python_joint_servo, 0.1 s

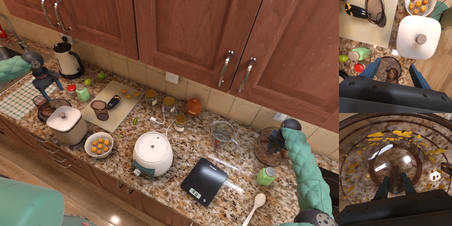R joints 80 50 -95 62 -90 76 -152, 928 -576 67, 0 0 -100, -29 -96 0, 34. L joints 56 90 -57 113 96 -86 -67, 594 594 257, 1 -12 -99, -100 1 -1, 78. Torso joints 833. Camera 150 -266 1092, 57 24 -79, 43 -90 3
right.servo_j([1.394, 0.881, -1.652, 1.076, -1.571, 1.322, -2.646])
right.gripper.move(0.034)
left.servo_j([0.985, 1.566, -0.989, 1.980, 1.668, -1.509, -1.169])
left.gripper.move(0.078)
torso.move(0.833)

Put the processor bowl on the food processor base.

right.servo_j([1.405, 0.880, -1.673, 1.076, -1.560, 1.315, -2.645])
right.gripper.move(0.025)
left.servo_j([1.123, 1.535, -1.113, 1.981, 1.652, -1.527, -1.214])
